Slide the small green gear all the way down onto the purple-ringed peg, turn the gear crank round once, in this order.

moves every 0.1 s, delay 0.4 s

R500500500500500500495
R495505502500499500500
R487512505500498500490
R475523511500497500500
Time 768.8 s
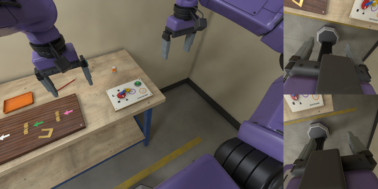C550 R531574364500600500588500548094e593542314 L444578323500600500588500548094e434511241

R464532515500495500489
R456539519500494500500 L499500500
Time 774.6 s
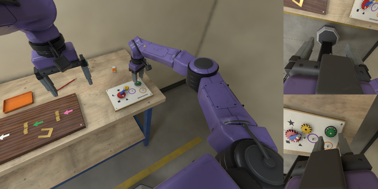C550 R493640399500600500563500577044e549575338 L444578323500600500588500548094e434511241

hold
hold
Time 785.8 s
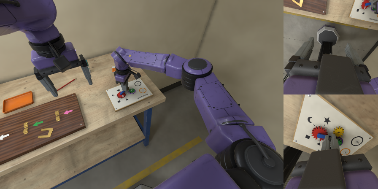C550 R474644382500600500532500595007e544576337 L444578323500600500588500548094e434511240

hold
hold
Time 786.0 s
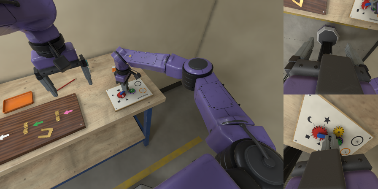C550 R475644382500600500532500595007e545576337 L444578323500600500588500548094e434511240

R499498500
R499491500 L500500500
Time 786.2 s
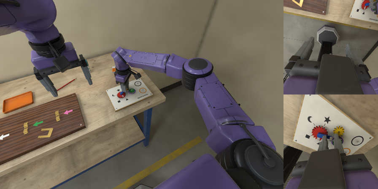C550 R475644382500600500532500595022e545576337 L444578323500600500588500548094e434511240

R500481500500500500531
R500470500
R501461499500500500540
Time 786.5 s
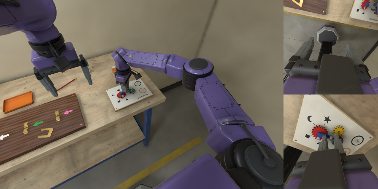C550 R475644382500600500532500595022e545576337 L444578323500600500588500548094e434511240

R505453498
R510449497500500499517
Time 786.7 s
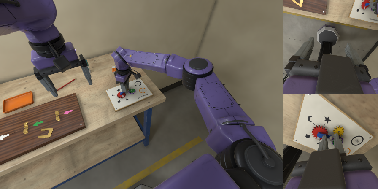C550 R475643382500600500532500595022e545575337 L444578323500600500588500548094e434511240

R515450496
R516454495
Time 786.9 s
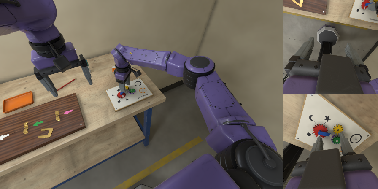C550 R475639382500600500532500595053e545573337 L444578323500600500588500548094e434511240

R514463496
R510473497499500500500
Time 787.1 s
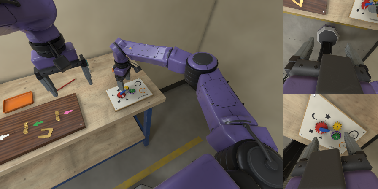C550 R475634382499600500532500595077e546569337 L444578323500600500588500548094e434511240

R506485498
hold
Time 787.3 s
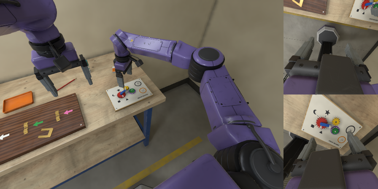C550 R478623381500600501532499595094e549565337 L444578323500600500588500548094e434511240

hold
hold
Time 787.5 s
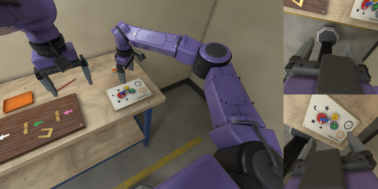C550 R480615380500600501532499595094e552561336 L444578323500600500588500548094e434511241

hold
hold
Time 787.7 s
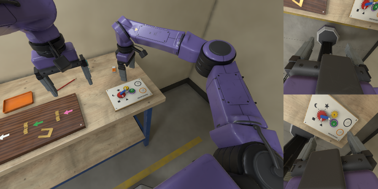C550 R481612380500600500532500595094e553560336 L444578323500600500588500548094e434511241

hold
hold
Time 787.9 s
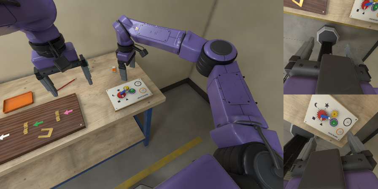C550 R482611380500600500532500595094e553559336 L444578323500600500588500548094e434511240

hold
hold
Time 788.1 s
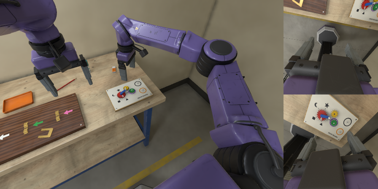C550 R482611380500600500532500595094e553559336 L444578323500600500588500548094e434511240

hold
hold
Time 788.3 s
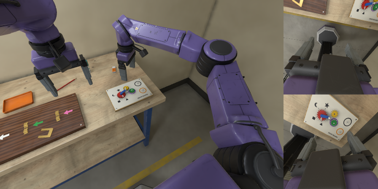C550 R482612380500600500532500595094e553559336 L444578323500600500588500548094e434511240

hold
hold
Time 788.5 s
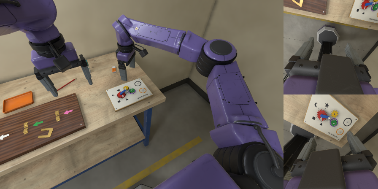C550 R482612380500600500532500595094e553559336 L444578323500600500588500548094e434511240

done
